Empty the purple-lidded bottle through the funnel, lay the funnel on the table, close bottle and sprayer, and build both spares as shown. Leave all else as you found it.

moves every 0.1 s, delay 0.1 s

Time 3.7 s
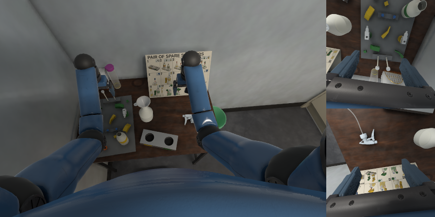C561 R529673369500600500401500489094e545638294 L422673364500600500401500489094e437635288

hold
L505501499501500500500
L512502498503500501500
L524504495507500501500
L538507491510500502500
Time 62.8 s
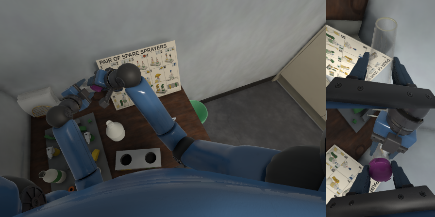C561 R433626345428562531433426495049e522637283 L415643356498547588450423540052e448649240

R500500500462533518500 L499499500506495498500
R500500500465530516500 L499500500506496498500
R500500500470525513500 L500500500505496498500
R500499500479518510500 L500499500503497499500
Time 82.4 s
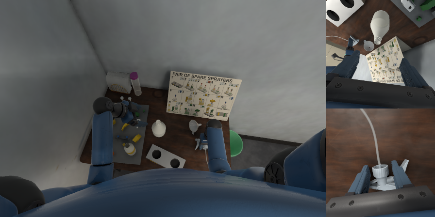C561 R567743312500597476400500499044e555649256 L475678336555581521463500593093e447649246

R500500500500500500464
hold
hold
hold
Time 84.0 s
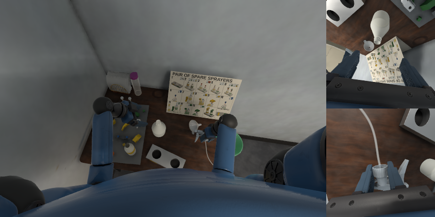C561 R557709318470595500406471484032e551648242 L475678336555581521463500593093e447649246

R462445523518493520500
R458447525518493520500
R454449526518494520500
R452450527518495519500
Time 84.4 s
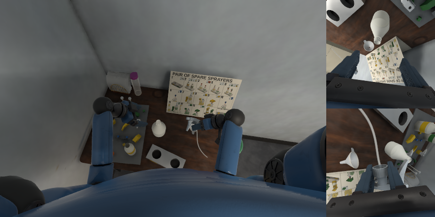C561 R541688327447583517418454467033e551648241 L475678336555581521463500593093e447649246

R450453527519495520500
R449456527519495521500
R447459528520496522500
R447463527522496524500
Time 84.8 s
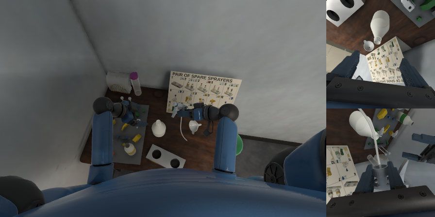C561 R519669339424557531436444447032e553648242 L475678336554581521463500593093e447649246

R454470523521496523500
R464478518518498521500
R476487512513499516500
R487494507509500511500
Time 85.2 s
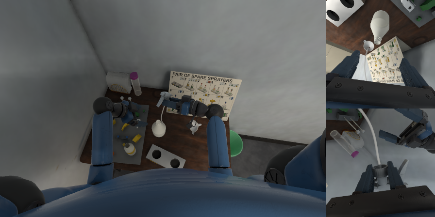C561 R501657347410520538457444429032e554649244 L475678336554581521463500593093e447649245

hold
hold
hold
hold
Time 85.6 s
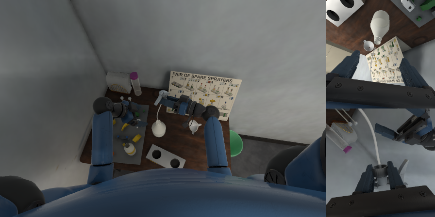C561 R499656348409512539461446426032e555649245 L475678336554581521463500593093e447649246

R499502500
R499504500501500501500
R499507500
R500511500
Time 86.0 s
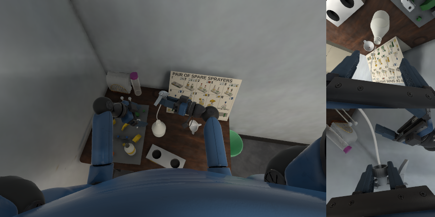C561 R499658348409511540461446425032e555649245 L475678336555581521463500593093e447649246

R500513500501501500500
R501515501
R501516501501500499500
R501517501502500498500
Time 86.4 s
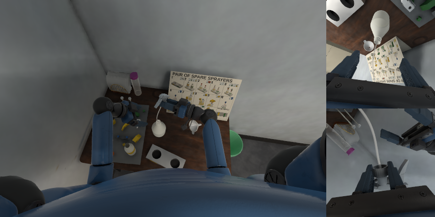C561 R499665349409510540461447425032e555649246 L475678336554581521463500593093e447649246

R499519499504500496500
R497522496506500495500
R495524493509500492500
R493524491512500490500
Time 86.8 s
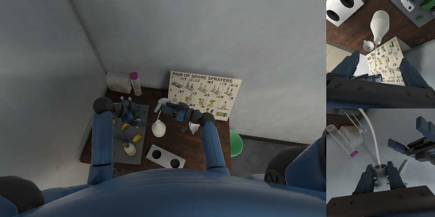C561 R498673348410513541458455421032e555649246 L475678336554581521463500593093e447649245

R492524490513500489500
R492523489514500489500
R493523489514500489500
R493523491513500489500
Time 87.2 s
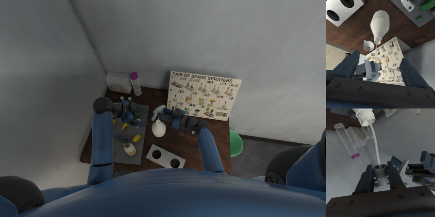C561 R495683343412519544452480414032e556649242 L475678336555581521463500593093e447649246

R494524493511500490500
R496525495509500493500
R498524497505500496500
R500520499502501498500
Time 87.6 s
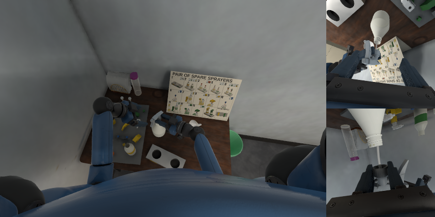C561 R492694341415522547451500413032e557648241 L475678336554581521463500593093e447649246

R500515499501500499500
R500509500
R500504501
R500501500
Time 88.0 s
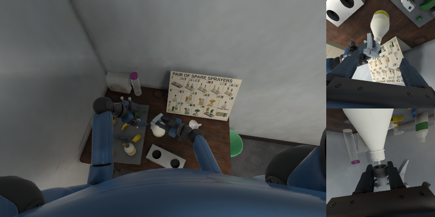C561 R492700341415522548451502413032e556649243 L475678336554581521463500593093e447649246

hold
hold
hold
R499502500497500497500
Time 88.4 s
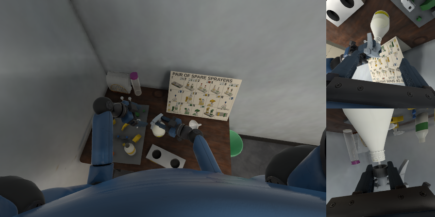C561 R492700341415522548451502413032e556649244 L475678336555581521463500593093e447649246

R499504501495500494500
R499505502494500492500
R499506501493500491500
R500506501495501494500
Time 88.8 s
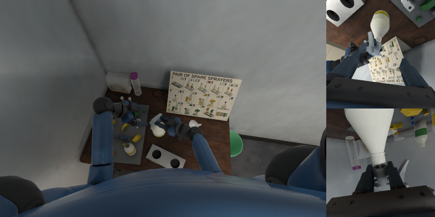C561 R492702341418536545451499413032e556649243 L475678336555581521463500593093e447649246

R501505500
R501503499
R501502499501500501500
R501503499502499503500
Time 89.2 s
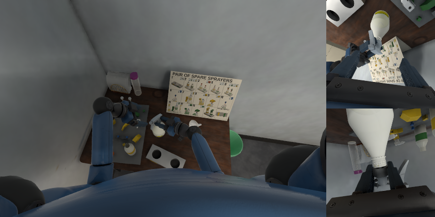C561 R492704341419538545451499413032e556649244 L475678336555581521463500593093e447649246

R501503499504499506500
R500503500506500508500
R500503500506501509500
R501503500504500506500
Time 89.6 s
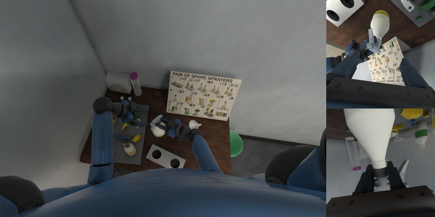C561 R492706341415525547451500413032e556649246 L475678336554581521463500593093e447649246

R501504500502500502500
hold
hold
hold
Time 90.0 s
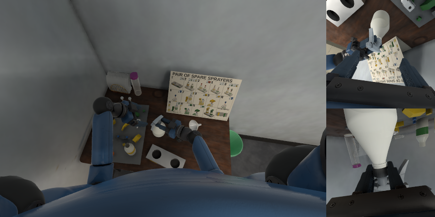C561 R492706341415522548451501413032e555649248 L475678336554581521463500593093e447649246

hold
R500502500499500500518
hold
hold
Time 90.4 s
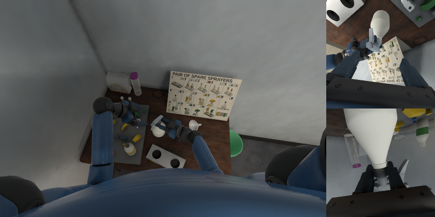C561 R492706341415522548451501413032e555649248 L475678336555581521463500593093e447649246

hold
hold
hold
R501499499 L500499499499498500495
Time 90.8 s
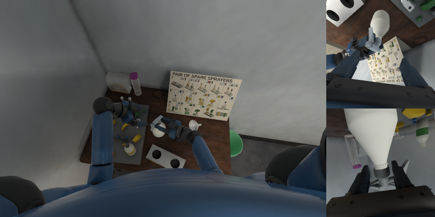C561 R492707341415522548451500413050e555649247 L475678336555581521463500593093e447649245

R504498497 L501500500496494500500
R508497495 L503500500492488499479
R513496492 L505500501487480499500
R518497489500501500505 L507501501482472499475
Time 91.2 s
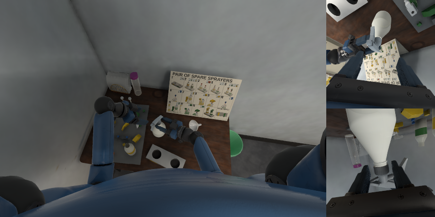C561 R495706339415522548451500413050e556649246 L476678336552583521451509587072e447649246

R523500486499503498500 L509501501480466498500
R523509484496505495521 L509500501479462498484
R521521483494507492500 L509499502480461499500
R515530485493507490538 L509499502481460499500
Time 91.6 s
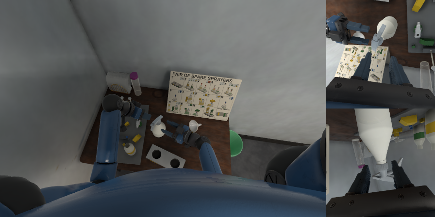C561 R504708333419529551446499416057e555648237 L479679337543588521416531544042e448649247

R508535489493507490500 L509500502482460498500
R503531495494506491515 L510500503483459498500
R500521498496504493500 L510500503484459499500
R498510501498502496500 L510500503485459499503
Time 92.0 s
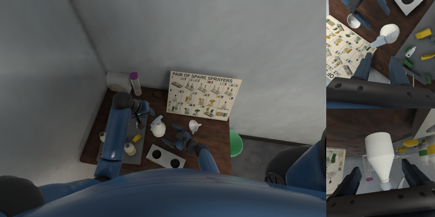C561 R508722329429544555439500421094e556647234 L484679338532592520409536478042e449648251

R499504500 L510500502485458499500
R500501500 L510501502486458499500
L510501502487458499500
L509502502488458499495
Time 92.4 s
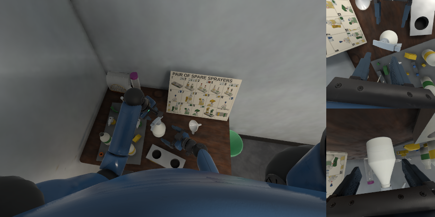C561 R507724329431547555438500422094e557647234 L488679339522596516442526423045e452648256

L509503501488458500500
L509504501488457501500
L507505501489457502505
L506506501491457502500
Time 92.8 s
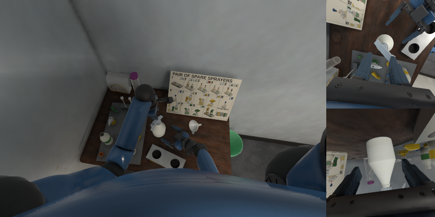C561 R507724329431547555438500422094e557647234 L492681340512599510502510400040e456646262

L505507500492457503500
L504507500493460504500
L503507500494464504500
L501506500496472503500
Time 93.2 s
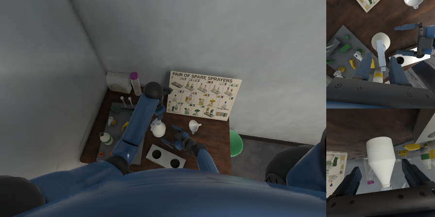C561 R507724329431547555438500422094e557647234 L494684340503600503560500420040e459644267

L500504500498481502500
L500502499499489501500
L500501499
hold
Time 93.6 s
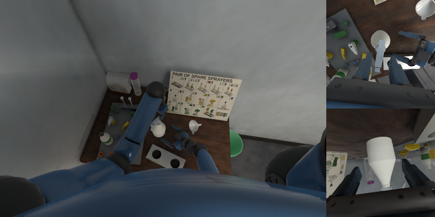C561 R507724329431547555438500422094e557647234 L494686340500600500578500438040e461643269

hold
R498501502
R494503504499500500500
R490506507 L500501500
